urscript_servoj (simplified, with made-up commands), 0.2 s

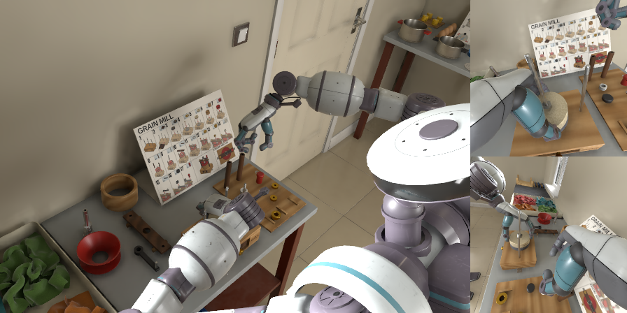R joints 93 63 -77 92 117 -66 -36, 678 -301 1002, -26 14 -95, 48 88 0, 22, tips 24 28 134, 25 87 136, 9 54 93. L joints 71 30 -78 121 17 -84 100, 596 -84 882, 7 -33 -94, -98 -17 -1, 90, tips 21 -4 153, 30 -113 155, 5 -114 155. Torso joints 496. Base. Camera -22 675 1992, 47 -59 -65, -72 -69 11
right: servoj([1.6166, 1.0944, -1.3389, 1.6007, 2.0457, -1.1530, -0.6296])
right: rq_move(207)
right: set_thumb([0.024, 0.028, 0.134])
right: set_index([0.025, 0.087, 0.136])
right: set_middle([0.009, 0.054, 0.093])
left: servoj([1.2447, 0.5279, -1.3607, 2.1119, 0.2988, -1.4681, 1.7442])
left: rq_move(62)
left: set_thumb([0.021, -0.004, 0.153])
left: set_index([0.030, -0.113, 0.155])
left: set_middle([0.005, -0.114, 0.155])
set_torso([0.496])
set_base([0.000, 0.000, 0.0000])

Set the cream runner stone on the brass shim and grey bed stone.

left: servoj([1.2440, 0.5275, -1.3606, 2.1114, 0.2975, -1.4680, 1.7439])
left: rq_move(94)
left: set_thumb([0.023, -0.026, 0.153])
left: set_index([0.029, -0.098, 0.155])
left: set_middle([0.005, -0.108, 0.155])
set_base([0.000, 0.000, -0.0001])
